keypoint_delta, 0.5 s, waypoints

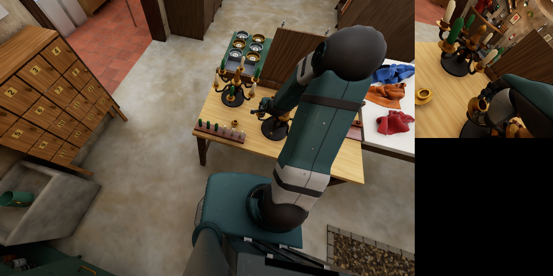R 294 731 505, 4 100 2, 19 -2 98, 24, tips 15 27 124, 24 67 125, 6 66 125. Base. Camera 886, 0 90 43, 100 0 0

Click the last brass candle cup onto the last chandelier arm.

R488476501498501484504501516t500492500i500508500m500509500
